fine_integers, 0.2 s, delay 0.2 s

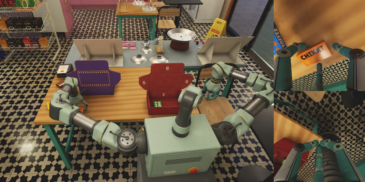R 419 -355 135, -1 0 -100, -100 0 1, 4, tips 0 -10 147, 9 5 146, -8 5 147. L 506 533 25, 0 0 -100, -8 -100 0, 81, tips 0 49 146, 42 -24 147, -41 -24 147. Base. Camera -390 232 985, 73 -9 -67, -11 -99 1
41878,-35486,13478,22182,-22180,-55,365,0,-1025,14686,858,507,14642,-808,453,14667,50649,53319,2521,-31371,1240,51,8066,0,4851,14646,4217,-2421,14654,-4147,-2386,14671,0,0,0

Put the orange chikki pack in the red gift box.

41854,-35510,13486,22191,-22189,-68,380,0,-1044,14707,883,535,14659,-852,493,14709,50618,53271,1522,-31381,1240,-4,8119,0,4868,14646,4216,-2467,14655,-4182,-2397,14673,-1,10,-1
